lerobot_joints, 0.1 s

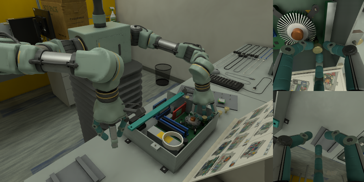R joints 119 49 -116 99 -103 101 -78, 496 -303 185, 0 0 -100, 1 -100 0, 32, tips 0 -24 146, 21 12 147, -21 12 147. L joints 77 23 -75 87 -159 125 135, 585 140 65, 17 13 -98, -51 86 3, 24, tips 0 20 147, 17 -11 145, -18 -7 146. Torso joints 309. Base. Camera 840 -520 587, -63 59 -51, 69 72 -2
{"right_j1.pos": 119.0, "right_j2.pos": 49.3, "right_j3.pos": -116.2, "right_j4.pos": 98.9, "right_j5.pos": -103.4, "right_j6.pos": 100.9, "right_j7.pos": -77.6, "right_grip.pos": 23, "right_thumb_x.pos": 0.0, "right_thumb_y.pos": -23.9, "right_thumb_z.pos": 146.2, "right_index_x.pos": 20.8, "right_index_y.pos": 12.0, "right_index_z.pos": 146.6, "right_middle_x.pos": -20.9, "right_middle_y.pos": 12.2, "right_middle_z.pos": 147.1, "left_j1.pos": 77.5, "left_j2.pos": 23.5, "left_j3.pos": -75.2, "left_j4.pos": 86.7, "left_j5.pos": -158.7, "left_j6.pos": 124.8, "left_j7.pos": 135.4, "left_grip.pos": 17, "left_thumb_x.pos": 0.0, "left_thumb_y.pos": 20.3, "left_thumb_z.pos": 146.7, "left_index_x.pos": 17.3, "left_index_y.pos": -11.2, "left_index_z.pos": 145.3, "left_middle_x.pos": -17.5, "left_middle_y.pos": -7.2, "left_middle_z.pos": 146.5, "t1.pos": 309.2, "forward.pos": 0.0, "left.pos": 0.0, "turn_left.pos": 0.0}

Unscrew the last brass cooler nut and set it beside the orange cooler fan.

{"right_j1.pos": 118.7, "right_j2.pos": 49.3, "right_j3.pos": -116.2, "right_j4.pos": 98.9, "right_j5.pos": -103.5, "right_j6.pos": 100.7, "right_j7.pos": -77.5, "right_grip.pos": 23, "right_thumb_x.pos": 0.0, "right_thumb_y.pos": -24.0, "right_thumb_z.pos": 146.3, "right_index_x.pos": 20.3, "right_index_y.pos": 12.3, "right_index_z.pos": 146.4, "right_middle_x.pos": -20.7, "right_middle_y.pos": 12.2, "right_middle_z.pos": 147.1, "left_j1.pos": 84.5, "left_j2.pos": 24.4, "left_j3.pos": -85.9, "left_j4.pos": 86.5, "left_j5.pos": -145.3, "left_j6.pos": 114.0, "left_j7.pos": 112.6, "left_grip.pos": 19, "left_thumb_x.pos": 0.0, "left_thumb_y.pos": 20.4, "left_thumb_z.pos": 146.7, "left_index_x.pos": 15.9, "left_index_y.pos": -10.3, "left_index_z.pos": 145.3, "left_middle_x.pos": -20.9, "left_middle_y.pos": -11.2, "left_middle_z.pos": 146.7, "t1.pos": 311.0, "forward.pos": 0.0, "left.pos": -0.1, "turn_left.pos": 0.0}
